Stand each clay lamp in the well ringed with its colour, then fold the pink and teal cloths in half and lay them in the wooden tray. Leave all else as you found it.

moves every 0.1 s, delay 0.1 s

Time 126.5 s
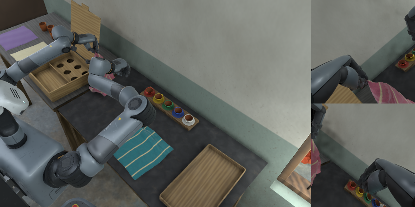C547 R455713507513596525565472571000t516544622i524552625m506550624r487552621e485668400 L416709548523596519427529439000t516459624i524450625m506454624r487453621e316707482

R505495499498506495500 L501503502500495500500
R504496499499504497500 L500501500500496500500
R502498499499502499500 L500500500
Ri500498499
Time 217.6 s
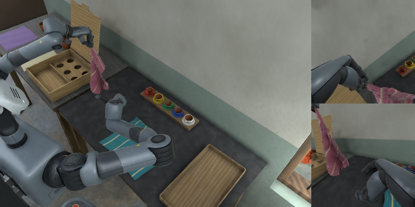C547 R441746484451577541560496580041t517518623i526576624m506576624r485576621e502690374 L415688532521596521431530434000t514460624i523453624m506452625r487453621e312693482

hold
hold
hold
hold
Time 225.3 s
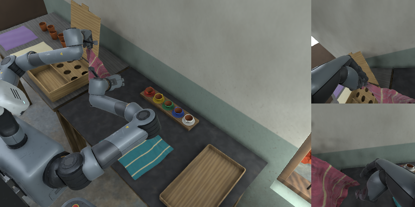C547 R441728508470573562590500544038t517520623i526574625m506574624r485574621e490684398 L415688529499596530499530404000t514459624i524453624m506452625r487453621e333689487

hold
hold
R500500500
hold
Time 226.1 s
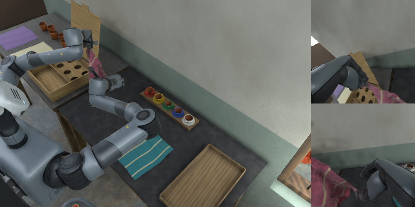C547 R441728508470573561590500544038t517520623i526574625m506574624r485574621e490684398 L415688529499596530499530404000t514459624i524453624m506452625r487453621e333689487

hold
R498504503i500499500
R496509507t500503500i500498500r500497500
R495513511t501509499i500494499m500498500
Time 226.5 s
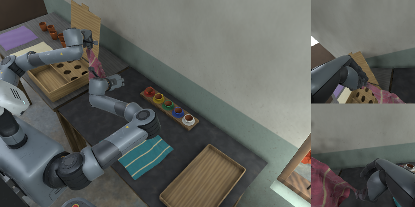C547 R440729508470573561590500544038t517520623i526574625m506574624r485574621e490685399 L415688528499595530499530405000t514459624i524453624m506452625r487453621e333689487

R493515513t500504500i500496500m500496500r500496500
R493517513m500496500e490507513
R494516512t500501500i500499500m500499500r500497500
R495513511t500509499i500495499m500499500
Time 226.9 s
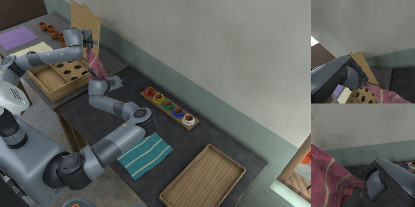C547 R438736514470573561590501544029t517525623i526569625m506571624r485570621e486688404 L415688529499596530499530404000t514459624i524453624m506452625r487453621e333689487

R496511508t500499500i500499500
R498505504t500504499i500496499m500497499r500496500
R499501501t500497501i500501501m500499501r500499500
Rt500502500i500499500m500499500r500497500
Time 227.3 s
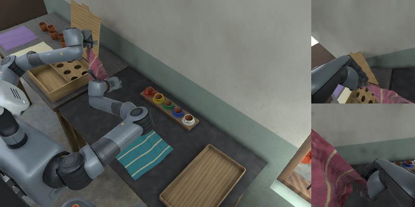C547 R436740517470573561590501544024t517528623i525567624m506570624r486567621e483691407 L415688529499596530499530404000t514459624i524453624m506452625r487453621e332689487

Rt500508498i500496499m500498499r500498500
Rt500502500i500496500m500496500r500495500
Rt500501501r500495500
Ri500498501m500497501r500495500
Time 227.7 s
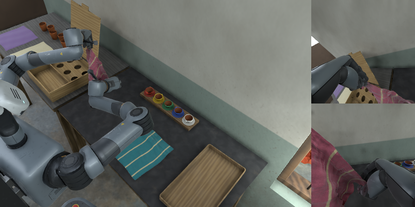C547 R436740517470573561590501544016t517533622i525563624m506567624r486564621e483691408 L415688529499595530499530404000t514459624i524453624m506452625r487453621e332689487

Rt500501501i500496500m500495500r500494500
Rt500503500i500495500m500495500r500494500
Rt500504500i500495500m500495500r501494500
Rt500504500i500495500m500495500r501494500
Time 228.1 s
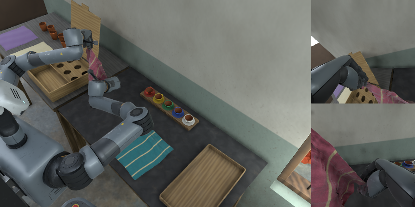C547 R436740517470573561590501544012t517532624i525560625m506562625r487557621e483691407 L415688529499596530499530404000t514459624i524453624m506452625r487453621e332689487

Rt500504500i500495500m500495500r501494500
Rt500504500i500495500m500495500r500495500
Rt500504500i499495500m500495500
Rt500504500i499494499m500495500
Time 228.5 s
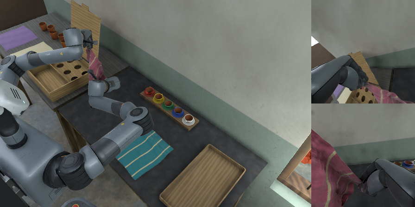C547 R436740517470573561590501544001t517537624i524554625m506556625r487549621e483691407 L415688529499596530499530404000t514459624i524453624m506452625r487453621e332689487

Rt500505500m500495500
Rt500506500m500494500
Rt500506498m500498499
Rt502516494i499490496m500495497
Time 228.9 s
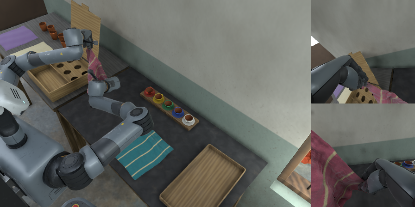C547 R436740517470573561590501544000t517538625i524552625m506551626r487548621e483691407 L415688529499596530499530404000t514459624i524453624m506452625r487453621e332689487

Rt503524491i499485494m500493496
Rt503525490i499484493m500492496
hold
hold
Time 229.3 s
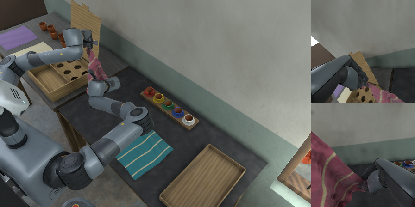C547 R436740517470573561590501544000t517540624i524551625m506550625r487548621e483691407 L415688529499596530499530404000t514459624i524453624m506452625r487453621e332689487

hold
hold
hold
hold
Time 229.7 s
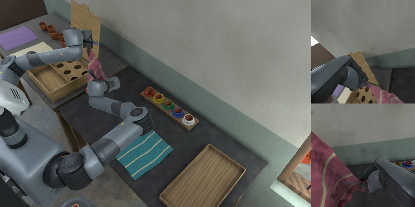C547 R436740517470573561590501544000t517540624i524551625m506550625r487548621e483691407 L415688529499596530499530404000t514459624i524453624m506452625r487453621e332689487

hold
hold
hold
hold
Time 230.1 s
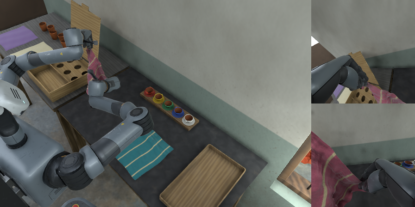C547 R436740517470573561590501544000t517540624i524551625m506550625r487548621e483691407 L415688529499596530499530404000t514459624i524453624m506452625r487453621e332689487

hold
hold
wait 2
R502497499499499498500 L500502501500502499500
R505494498497498496500 L500505504500505498500
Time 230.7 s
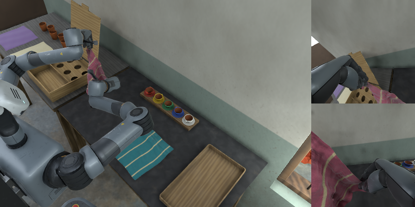C547 R436740517470573561590501544000t517540624i524551625m506550625r487548621e483691407 L415688529499596530499530404000t514459624i524453624m506452625r487453621e332689487

R508489496496497494500 L500510507500509497500
R511484495495496492500 L500514510500513497500
R514481494494495490500e503477493 L501516512500516496500
R515479494493494489500 L501517513499517496500
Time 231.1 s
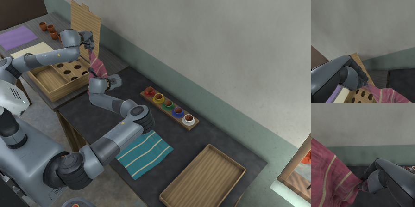C547 R439736516474579556588495548000t516541624i524551625m506550625r487548621e484686406 L415692532506595529488530405000t514459624i524453624m506452625r487453621e326692486

R514479493493494489500 L501517513499518496500
R515480493494494489500 L501518513499518496500
R515480493494495488500 L501518513499517496500
R514480493495496488500i499485494 L501517513498517496500
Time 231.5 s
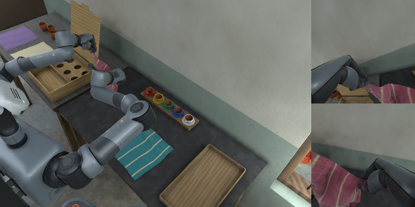C547 R446727512483587546582486556000t516541624i524551625m506550625r487548621e486677402 L416700537519595524465530411000t514459624i523453624m506452625r487453621e316697483

R514480493495496488500e499481492 L501517514498518496500
R514481494495495488500e499481491 L501517514498518496500
R514481494496496489500 L501516513498516496500
R512483494496497490500 L502515512498514497500
